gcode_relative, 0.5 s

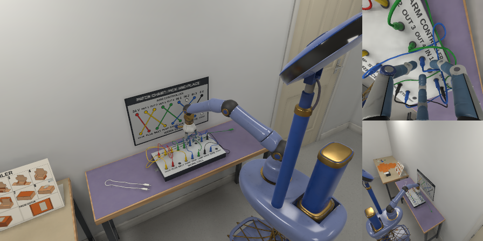R 654 142 100, 0 -1 -100, 36 -93 1, 30, tips 0 -22 146, 23 13 146, -19 11 146. Base. Camera -402 878 1157, 69 -44 -57, -57 -82 -6

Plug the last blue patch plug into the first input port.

G91 G1 X0.0 Y-24.4 Z58.4 A-4.2 B1.9 C14.1 S27.9
M100 (index) -4.8 -2.4 0.0
